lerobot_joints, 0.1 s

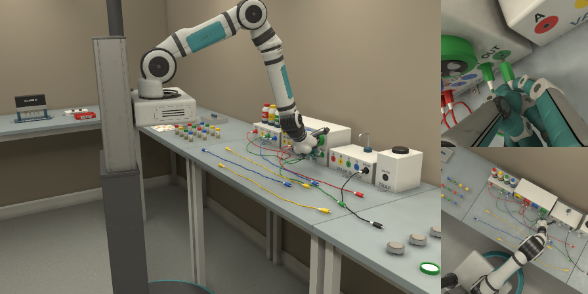R joints 5 58 106 -54 -33 -144, 674 55 51, 58 39 -72, -73 -14 -66, 21, tips 0 30 93, 9 -3 148, -4 -10 129, 7 -13 111, -9 -6 148. Torso joints 767. Base. Camera -125 -1477 578, 25 93 -27, 96 -27 -3
{"j1.pos": 5.2, "j2.pos": 57.5, "j3.pos": 106.3, "j4.pos": -54.0, "j5.pos": -32.9, "j6.pos": -144.2, "grip.pos": 13, "thumb_x.pos": 0.0, "thumb_y.pos": 30.0, "thumb_z.pos": 93.0, "index_x.pos": 9.2, "index_y.pos": -3.0, "index_z.pos": 148.0, "middle_x.pos": -3.8, "middle_y.pos": -9.5, "middle_z.pos": 129.3, "ring_x.pos": 7.0, "ring_y.pos": -13.1, "ring_z.pos": 111.3, "little_x.pos": -8.6, "little_y.pos": -6.2, "little_z.pos": 147.6, "t1.pos": 767.0, "forward.pos": 0.0, "left.pos": 0.0, "turn_left.pos": 0.0}

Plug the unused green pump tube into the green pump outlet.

{"j1.pos": 5.1, "j2.pos": 57.9, "j3.pos": 105.4, "j4.pos": -54.4, "j5.pos": -32.8, "j6.pos": -143.5, "grip.pos": 16, "thumb_x.pos": 0.0, "thumb_y.pos": 27.3, "thumb_z.pos": 98.6, "index_x.pos": 1.6, "index_y.pos": -5.3, "index_z.pos": 144.5, "middle_x.pos": -8.8, "middle_y.pos": -12.6, "middle_z.pos": 123.5, "ring_x.pos": 10.2, "ring_y.pos": -14.7, "ring_z.pos": 104.6, "little_x.pos": -0.9, "little_y.pos": -5.1, "little_z.pos": 143.5, "t1.pos": 767.0, "forward.pos": 0.3, "left.pos": -0.1, "turn_left.pos": 0.0}
